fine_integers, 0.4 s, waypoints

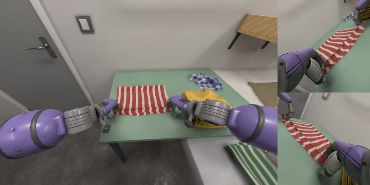R 478 -176 822, 19 8 -98, 90 39 21, 31, tips 15 24 124, 21 70 125, 4 69 125, -13 69 122. L 462 127 821, 20 -6 -98, -93 29 -21, 31, tips 15 -24 124, 21 -70 125, 4 -70 125, -12 -69 122. Base. Head 0 45. Camera 186 0 1251, 71 0 -71, 0 -100 0
47800,-17630,82193,16594,25195,2623,3058,1547,2385,12413,2098,6952,12540,386,6935,12517,-1265,6869,12192,46184,12705,82143,-17845,24190,-2506,3111,1493,-2357,12412,2098,-6986,12538,382,-6950,12522,-1226,-6899,12189,0,0,0,-15,7838

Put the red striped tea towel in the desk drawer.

47377,-17745,82257,16587,25208,2624,2945,1544,2452,12417,2099,6874,12555,349,6932,12470,-1273,6910,12200,45719,12797,82176,-17852,24202,-2505,2952,1533,-2484,12429,2103,-6855,12536,380,-6908,12522,-1224,-6930,12197,-2,1,0,-16,7834
